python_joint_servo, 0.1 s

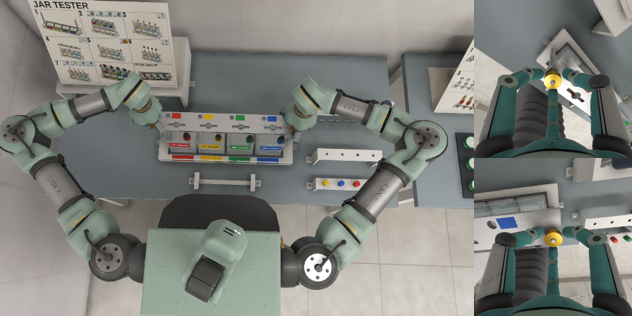R joints 100 47 -106 115 -116 95 -16, 449 -226 233, 0 0 -100, -59 -80 1, 36, tips 0 -26 147, 22 13 147, -22 13 146. L joints 91 48 -94 114 -124 105 17, 451 229 234, 0 0 -100, 96 -28 0, 35, tips 0 26 147, 22 -13 146, -22 -13 146. Torso joints 420. Base. Camera 80 -44 1283, 24 0 -97, 3 -100 0
right.servo_j([1.743, 0.819, -1.852, 1.999, -2.029, 1.658, -0.273])
right.gripper.move(0.036)
right.move_thumb(0.000, -0.026, 0.147)
right.move_index(0.022, 0.013, 0.147)
right.move_middle(-0.022, 0.013, 0.146)
left.servo_j([1.594, 0.845, -1.644, 1.993, -2.158, 1.827, 0.290])
left.gripper.move(0.035)
left.move_thumb(0.000, 0.026, 0.147)
left.move_index(0.022, -0.013, 0.146)
left.move_middle(-0.022, -0.013, 0.146)
torso.move(0.420)
base.move(0.000, 0.000, 0.000)

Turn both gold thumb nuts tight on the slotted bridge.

right.servo_j([1.789, 0.812, -1.918, 1.998, -1.982, 1.595, -0.874])
right.move_middle(-0.023, 0.013, 0.146)
left.servo_j([1.527, 0.846, -1.553, 1.993, -2.218, 1.904, 0.845])
left.move_middle(-0.021, -0.013, 0.146)
